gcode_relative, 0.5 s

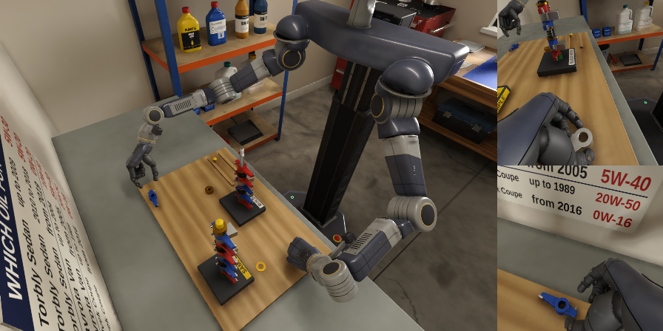R 691 -251 75, 0 47 -88, 100 0 0, 24, tips 15 19 124, 15 74 125, 6 43 74, -10 40 66, -22 40 59. L 404 271 30, -46 -11 -88, -22 98 0, 19, tips 15 -23 124, 15 -71 125, 6 -44 74, -10 -40 66, -21 -39 59. Base. Camera 792 462 808, -43 -55 -72, -79 61 1

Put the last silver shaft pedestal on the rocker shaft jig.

T1 G91 G1 X0.0 Y0.0 Z0.0 A0.0 B0.0 C0.0 S24.5
T2 G91 G1 X0.0 Y0.0 Z0.0 A0.0 B0.0 C0.0 S11.5
T2 M100 (thumb) 0.1 -2.1 0.1
T2 M100 (index) 0.2 3.2 0.2
